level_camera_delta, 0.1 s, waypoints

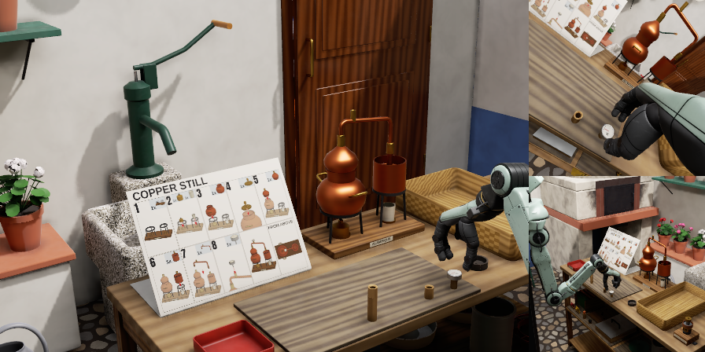R 425 776 1521, 0 100 0, -51 0 86, 48, tips 19 23 149, 31 90 150, 9 89 150, -13 49 80. Base. Camera 1706, -1 34 94, 100 3 0

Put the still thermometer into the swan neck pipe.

R500521502500500500501t500500500i500500500m500500500r500500500 B500500499
